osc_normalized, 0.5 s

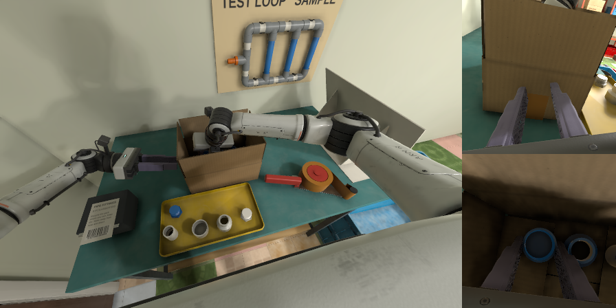R 559 -18 839, 34 22 -92, 2 -97 -22, 47. L 520 101 887, -7 -97 -24, -95 -1 32, 35. Base. Head -14 50. Camera 145 -19 1337, 62 -16 -77, -24 -97 0

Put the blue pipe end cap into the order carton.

[0.000, 0.000, 0.011, 0.000, 0.000, -0.014, 0.10, 0.000, 0.000, 0.000, 0.000, 0.000, 0.000, 0.45, 0.000, 0.000, 0.000, 0.000, 0.000]
